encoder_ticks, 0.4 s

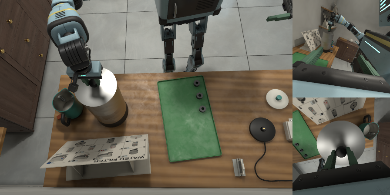R joints 127 65 -109 76 -81 100 21, 460 -516 378, 0 -1 -100, -18 -98 1, 32. L joints 38 47 -1 123 -48 73 -30, 324 181 469, -7 -99 -9, -99 6 13, 110. Torso joints 515. Base. Camera 869 -331 1148, -37 1 -93, 18 98 -6
3491,2783,807,2917,1131,3185,2286,32,2475,2579,2036,3444,1497,2876,1702,110,515,0,0,2048

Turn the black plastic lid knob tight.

3506,2782,775,2919,1145,3171,2888,0,2478,2580,2035,3444,1496,2875,1703,110,514,0,0,2048
